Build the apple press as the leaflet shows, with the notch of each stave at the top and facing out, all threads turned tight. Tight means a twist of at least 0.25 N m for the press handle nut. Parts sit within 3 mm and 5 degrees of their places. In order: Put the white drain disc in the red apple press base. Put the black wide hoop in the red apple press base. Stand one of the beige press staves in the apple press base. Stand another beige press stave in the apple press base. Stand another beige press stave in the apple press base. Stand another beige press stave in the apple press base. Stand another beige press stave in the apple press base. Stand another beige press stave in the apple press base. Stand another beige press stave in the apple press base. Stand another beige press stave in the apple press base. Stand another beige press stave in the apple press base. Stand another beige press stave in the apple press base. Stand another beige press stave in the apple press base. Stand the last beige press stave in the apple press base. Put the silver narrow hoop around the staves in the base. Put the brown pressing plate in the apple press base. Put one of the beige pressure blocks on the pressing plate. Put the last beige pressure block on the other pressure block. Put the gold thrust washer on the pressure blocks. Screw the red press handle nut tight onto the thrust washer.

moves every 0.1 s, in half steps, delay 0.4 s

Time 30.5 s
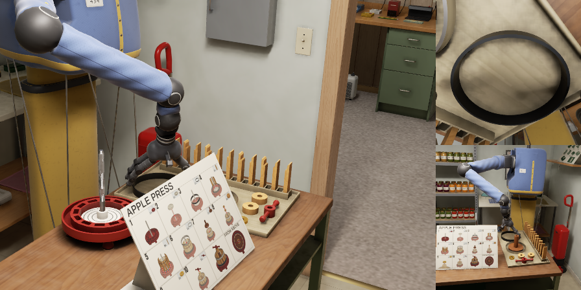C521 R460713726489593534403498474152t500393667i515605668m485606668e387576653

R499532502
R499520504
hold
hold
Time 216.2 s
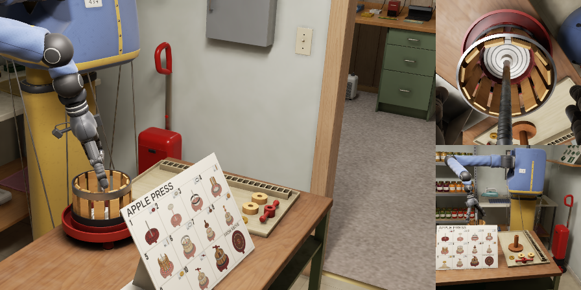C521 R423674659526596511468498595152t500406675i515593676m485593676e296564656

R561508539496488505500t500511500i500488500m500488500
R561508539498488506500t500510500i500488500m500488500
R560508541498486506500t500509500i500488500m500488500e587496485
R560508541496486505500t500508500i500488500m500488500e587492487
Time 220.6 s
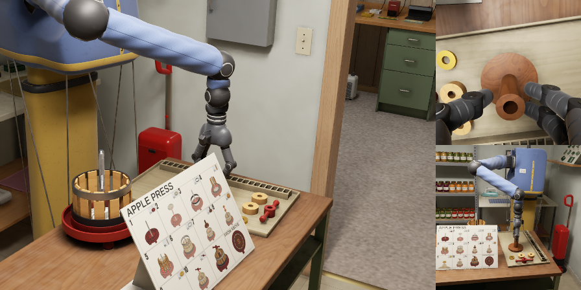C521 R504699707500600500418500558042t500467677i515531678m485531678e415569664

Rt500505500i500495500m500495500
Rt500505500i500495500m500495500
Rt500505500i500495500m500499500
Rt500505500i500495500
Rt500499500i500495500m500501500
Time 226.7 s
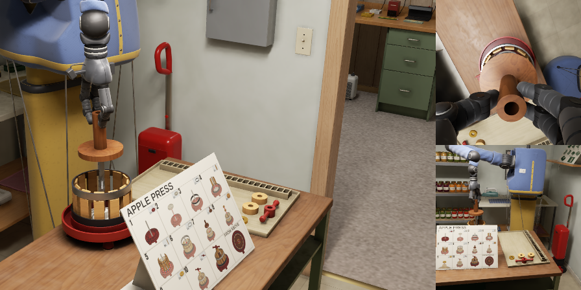C521 R423639656500600503443497582022t500478675i515521677m485525678e318530654

R497570503e511530491
R495570503e513530492
R495570503e513538492
R495570503e503558491
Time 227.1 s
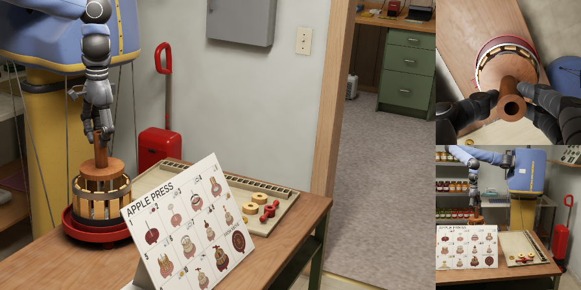C521 R424652656500600504443497582022t500478675i515521677m485525678e320535652

R495570503
R493566502
R495548503
R495526503e499526497
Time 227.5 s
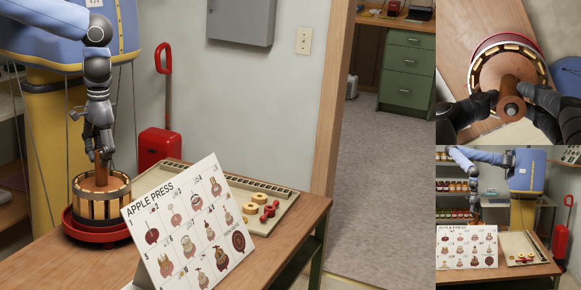C521 R424666657500600504443497582022t500478675i515521677m485525678e324541651

R496510501e496520499
hold
hold
hold
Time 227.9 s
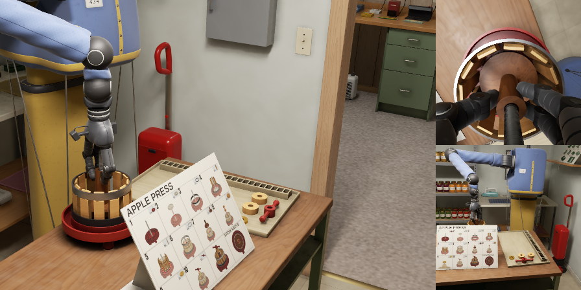C521 R424681657500600504443497582022t500478675i515520677m485525678e326549649

Rt500517494i500486495m500484495
R495496503t500499500i500499500m500499500
R495494503t500499500i500501500m500501500
R495488503t500498500i500503500m500503500
R497464503t500498500i500504500m500503500
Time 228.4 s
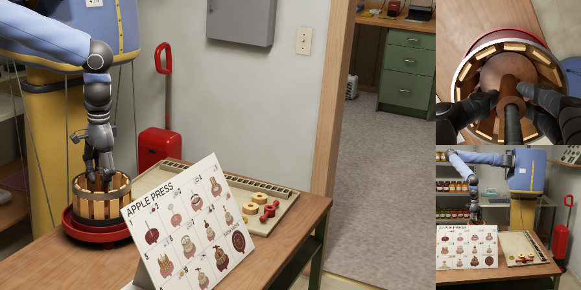C521 R424683657500600504443497582022t500478675i515520677m485525678e326551649

R504442508t500492500i500510501m500507500
R525438532t500485500i500516501m500512500
R546454558497502501500e544476496
R564486581m500506500e577484492
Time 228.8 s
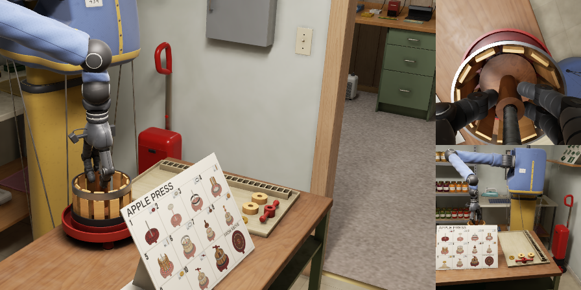C521 R423682656500600504443497582028t500475676i515522677m485528678e325551649

R575514591i500504500e596500490
R581530591500502500500e608510492
R585536586e613516496
R590536579e618520502
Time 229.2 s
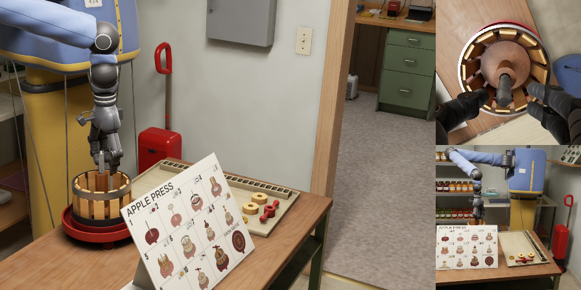C521 R429671664500600502444498583054t500461676i515537678m485539678e328547649

R595534570500502500500e620522507
R600534561e622526514
R607534553e620526519
R611534541499502497500e614528524
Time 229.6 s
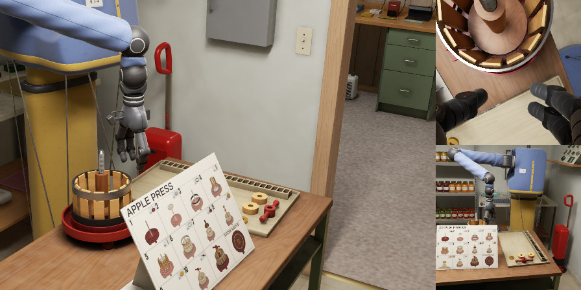C521 R447678682500600502445498583057t500459676i515539678m485539678e351547648

R612534531e611532529
R614534519499502497500e604532531
R616534512499502497500e602534536
R619532504499502497500e599530540
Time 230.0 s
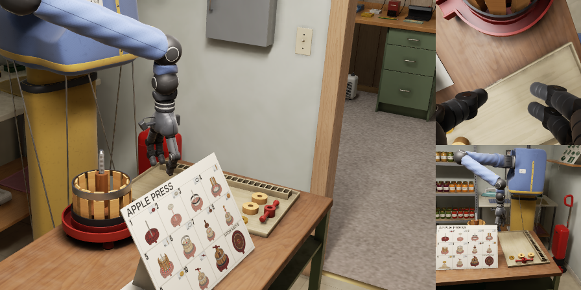C521 R468686693499600502446498584057t500459676i515539678m485539678e378551651

R618536502498502499500
R619530498
R616536499
R617532497497502497500
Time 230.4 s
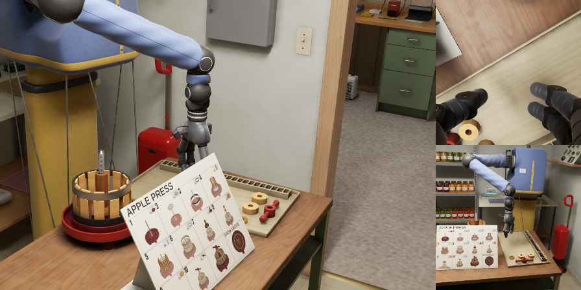C521 R492694697499600502447498585057t500459676i515539678m485539678e401556658

R611534497
R587540498
R559544499e556542546
R530530499e533526528
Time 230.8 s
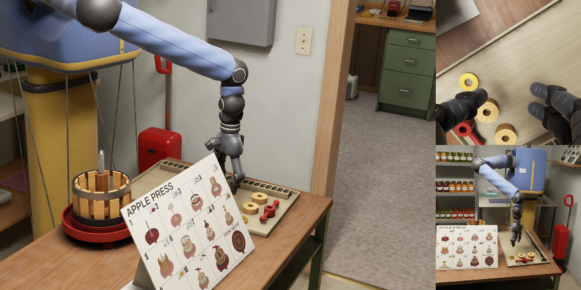C521 R517702697499600501448498585057t500459676i515539678m485539678e423564669

hold
hold
hold
hold
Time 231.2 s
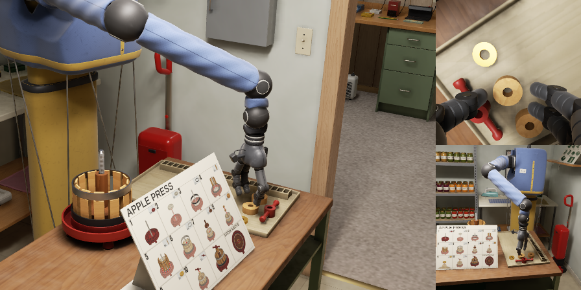C521 R534711696499600501448499586057t500459676i515539678m485539678e438572681

hold
R500498500
R500498500
R499498502500502500500
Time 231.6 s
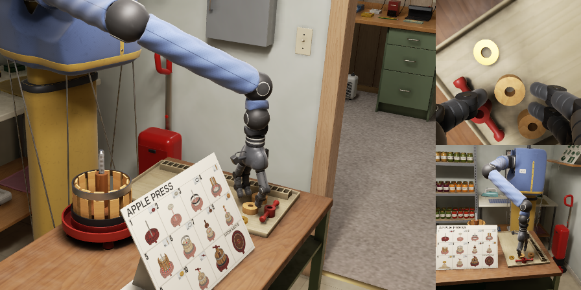C521 R534711696500600500448500586057t500459676i515539678m485539678e439572682

R499498502
hold
hold
R498512506498502499500
R499526508498504499500
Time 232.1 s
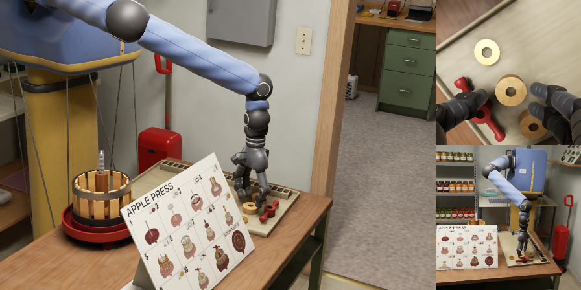C521 R535711696500600500449500586057t500459676i515539678m485539678e439573682

R499532508
R501526504
R499520502
R499514502
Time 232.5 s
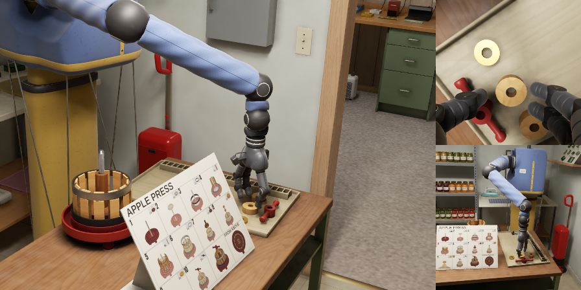C521 R535712696500600500449500586057t500459676i515539678m485539678e439573682

hold
hold
hold
Rt500503501i500496500m500496500
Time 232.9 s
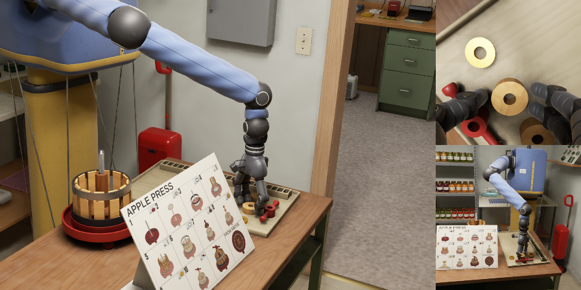C521 R534719696500600500451500587057t500459676i515539678m485539678e440578683

Rt500504501i500495500m500495500
Rt500504500i500495500m500495500
Rt500505500i500495500m500495500
Rt500505500i500495500m500495500
Rt500505500i500495500m500495500
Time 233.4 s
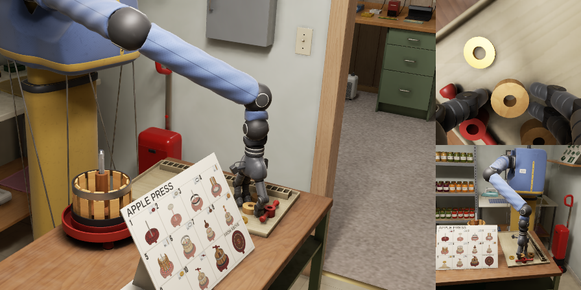C521 R535719696500600500451500587054t500461677i515538678m485538678e440579683

Rt500501500i500495500m500499500
Rt500501500i500499500
Rt500515496i500490497m500488497
Rt500529489i500480493m500478493
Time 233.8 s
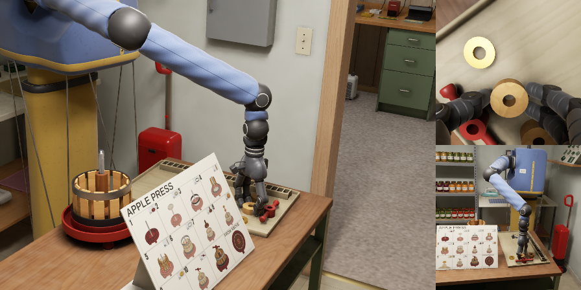C521 R535720696500600500451500587045t500466677i515533678m485533678e440579683

Rt500538483i500472490m500470489
Rt500536484m500470489
Ri500472490m500469489
hold
hold
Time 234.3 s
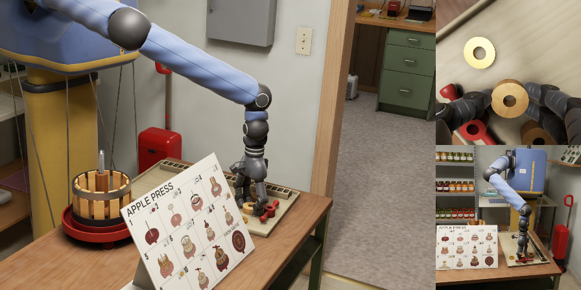C521 R535720696500600500451500587039t500469676i515530678m485532678e440579683

R499494504
R499486504
R501464503
R497442503
R476424502500502500500
R448420504e456450460
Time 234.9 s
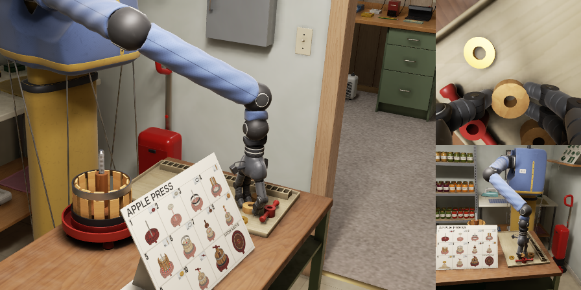C521 R534719696500600500451500587038t500470676i515529677m485532678e440578683

R421428503500504500500e438450447
R401440505e422458442
R389450505501504503500e414464442
R389448505501504503500e412466447
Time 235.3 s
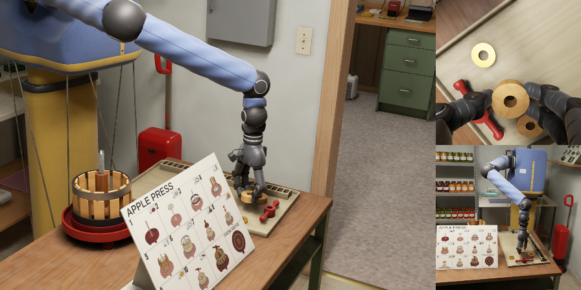C521 R531707696501600499451501587038t500470676i515529677m485532678e437572680

R391450505501504503500e414472454
R391448505501504503500e411470457
R389448503501504503500e410470461
R390448501501506503500e401470460
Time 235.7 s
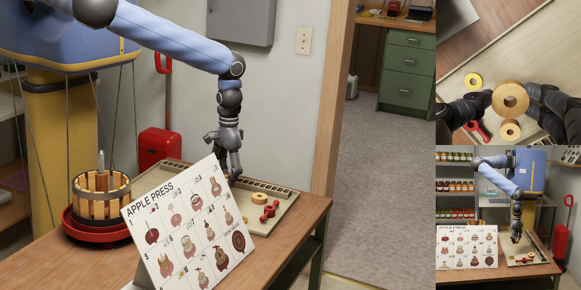C521 R511695697501600499453501588038t500470676i515529677m485532678e421561667

R392446495e401470467
R391448486501504503500e398472472
R393448479503506503500
R396444469501506503500
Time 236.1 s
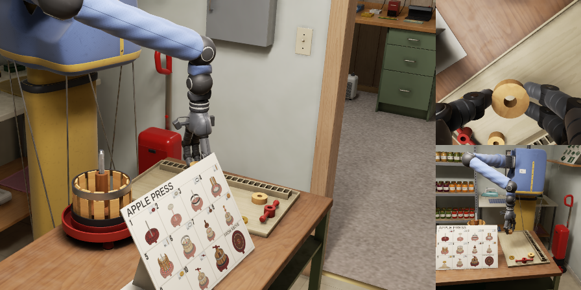C521 R489685697501600499456502590038t500470676i515529677m485532678e401554658

R400446460501504503500
R404446453501504503500e382476488
R409446444501504503500e382476494
R414446435499506502500e382482498
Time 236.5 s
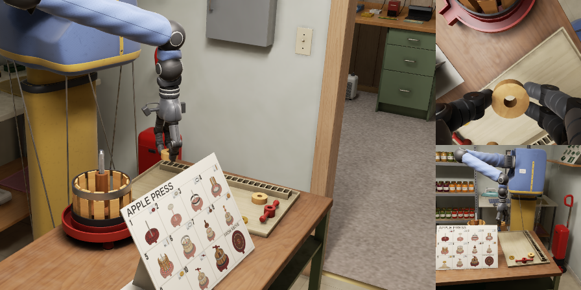C521 R466674693501600500460501592038t500470676i515529677m485532678e379547651

R419450428e389494503
R423450421501504503500e392494506
R428452419501504503500e402500509
R432456420499504502500e411498512
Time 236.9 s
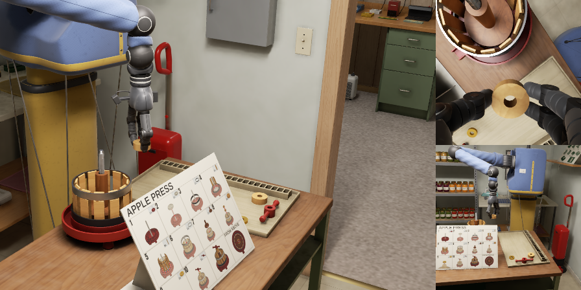C521 R447663682501600500462500593038t500470676i515529677m485532678e353542649

R445478437e435494512
R461500453497502501500e465488509
R482506477e488492504
hold
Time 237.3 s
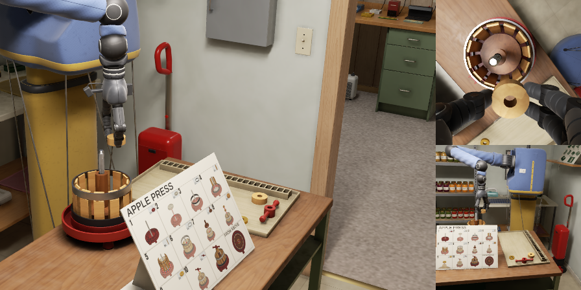C521 R431653666501600501465499594038t500470676i515529677m485532678e330541650

R499498504
hold
R497498503
R495502503502500501500
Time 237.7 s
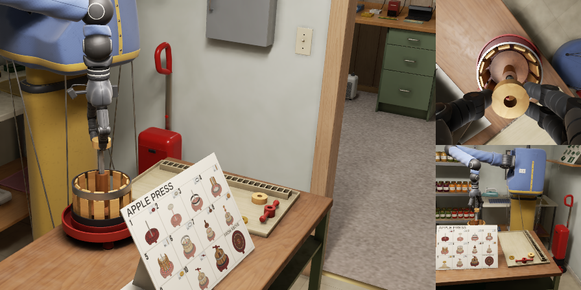C521 R424653657500600500466500594038t500470676i515529677m485532678e321538652

R493506502504500499500
R496510501
R497512501
R501514503
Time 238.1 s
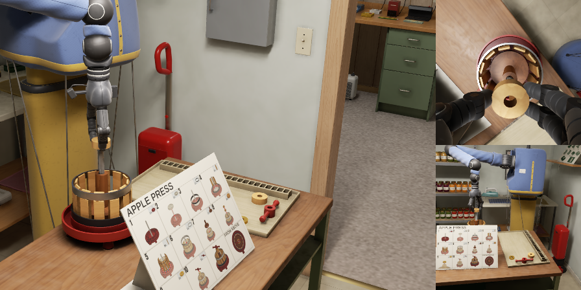C521 R424653657500600500466500594038t500470676i515529677m485532678e320538652

R501518504
R499534504
R497556503
R497566501e513524494
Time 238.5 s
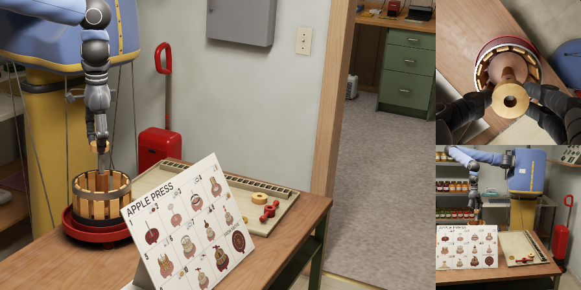C521 R423656657500600502466498594038t500470676i515529677m485532678e319540652

R497564503e508520494
R497544503
R497526503
hold
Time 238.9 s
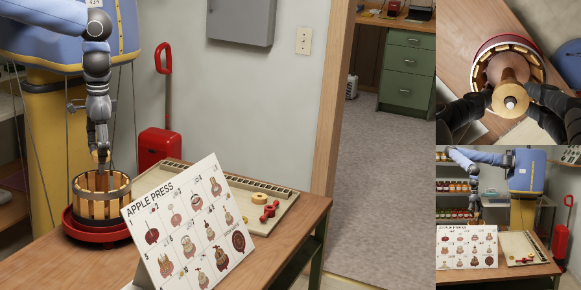C521 R424665657500600502466498594038t500470676i515529677m485532678e321543651

hold
R497498503
hold
Rt500527490i500479493m500476492
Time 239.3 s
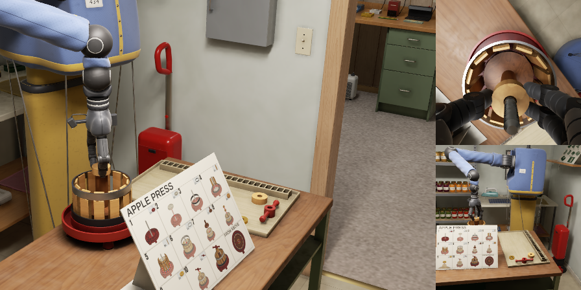C521 R424674657500600502466498594038t500470676i515529677m485532678e323546650

Rt500509497i500493498m500491498
R497496503t500499500i500501500m500501500
R497494501t500498500i500502500m500502500
R499488502t500498500i500503500m500503500
R499466502t500497500i500504500m500504500
R506444508t500492500i500508500m500506500
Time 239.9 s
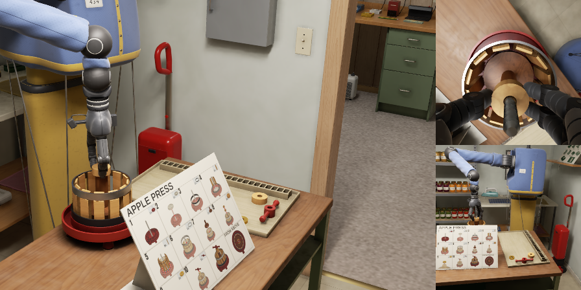C521 R424674657501600502466498594039t500469676i515529678m485532678e323546650

R530450529500494500500m500504500
R556474553500486500500e563480494
R581506567500482500500e596486490
R590526572500480500500e611496491
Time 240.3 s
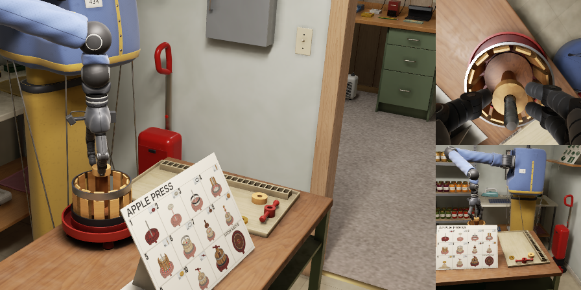C521 R423670656501600502466498594047t500465676i515533678m485537678e322546650

R591536573500478500500t500500501e618510493
R590536570500476500500e617512497
R591536569500476500500e619512504
R595536568501476498500e621514511
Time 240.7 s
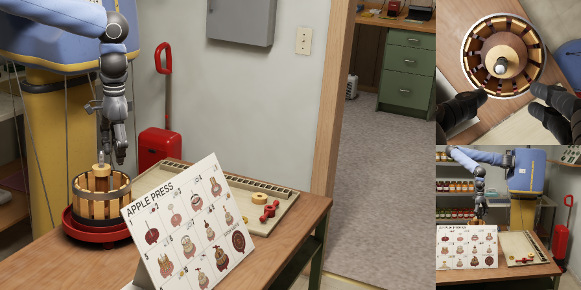C521 R436667667500600502457498590057t500459676i515539678m485539678e333541649

R599534563499476497500
R600534559499474497500
R602536553499474497500
R603538552501474498500e616524531
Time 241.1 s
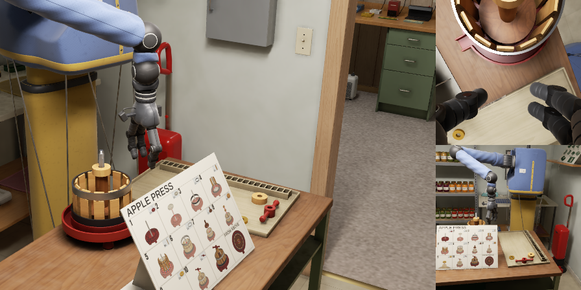C521 R455675681499600502443498582058t500459677i515539678m485540678e360542649

R604536548499474497500
R605536544499474497500
R607536540499474497500
R608536536498474499500
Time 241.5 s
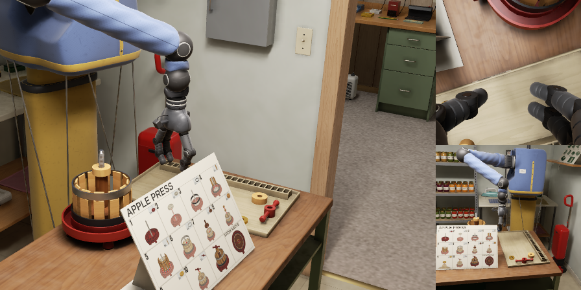C521 R476683692499600501428499570058t500459677i515539678m485540678e386546653

R609534535499476497500e604528556
R608536536499476497500
R609534535499476497500
R608536536499478497500
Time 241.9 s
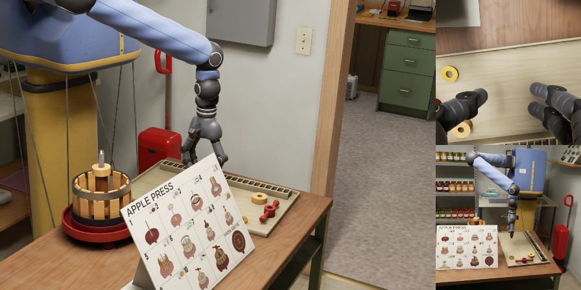C521 R499691701499600501416498555058t500459677i515539678m485540678e410551662

R609536535497480497500
R603536533497482497500
R581542527499484497500
R555544519499488497500e554540554
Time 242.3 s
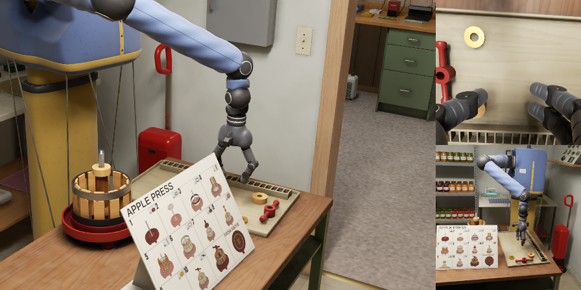C521 R522700708499600501408498539058t500459677i515539678m485540678e431557675

R525530508
R508508503
hold
hold
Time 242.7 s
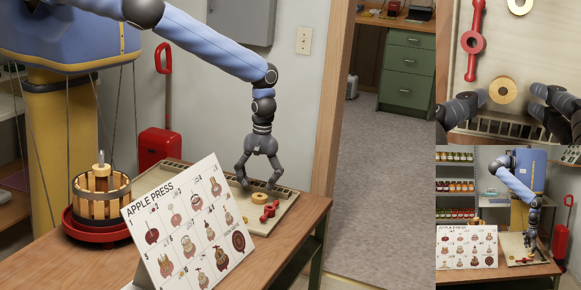C521 R541709714499600501404499528058t500459677i515539678m485540678e449565690

R497512503498502499500
R496526505498506499500
R496532505
R499526502
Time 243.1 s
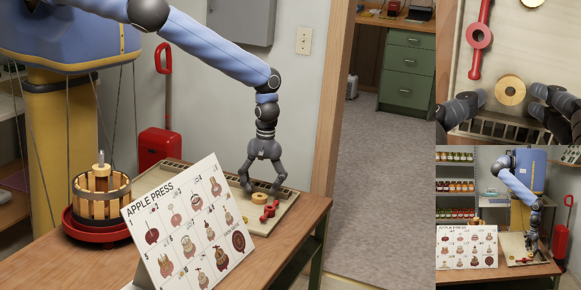C521 R543711715500600500403500526058t500459677i515539678m485540678e452567694

R500520500
R499512502
R499504504
hold
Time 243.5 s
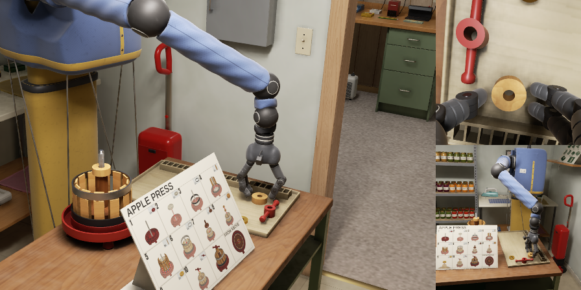C521 R543717715500600500404500529058t500459677i515539678m485540678e452571694

hold
R499498502
Rt500505500i500496501m500496500
Ri500496500m500495500
Rt500506500i500495500m500495500
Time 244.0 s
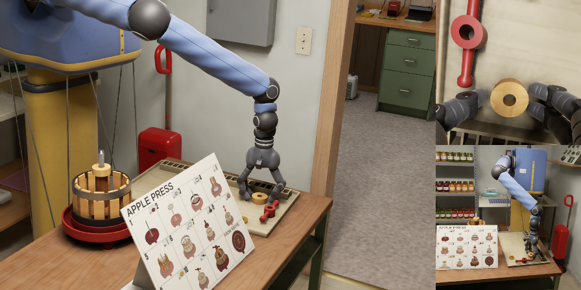C521 R543719715500600500404500529058t500459677i515539678m485540678e453573695

Rt500506500i500495500m500495500
Rt500506500i500495500m500495500
Rt500506500i500495500m500495500
Rt500502499i500499500m500499500
Rt500515495i500489497m500489497
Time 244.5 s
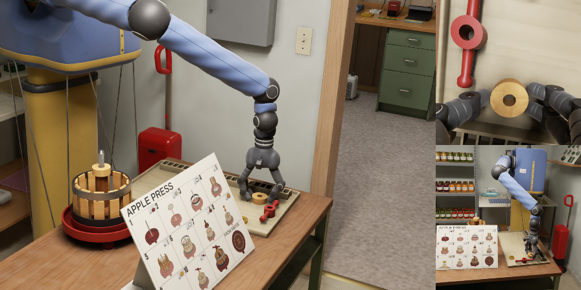C521 R543720715500600500404500529049t500464677i515536678m485536678e453573695

Rt500529488i500478493m500479493
Rt500537483i500470490m500471490
Ri500470490
Rm500471490
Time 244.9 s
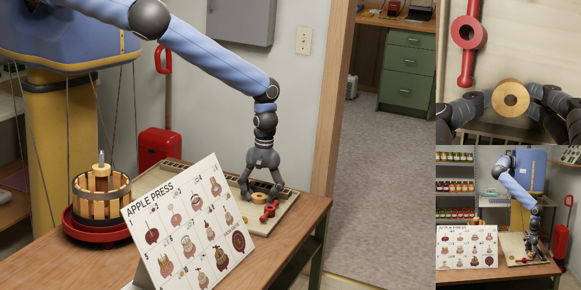C521 R543719715500600500404500529043t500468677i515533678m485533678e453573695

hold
hold
R499494502
R499486502
R499462502
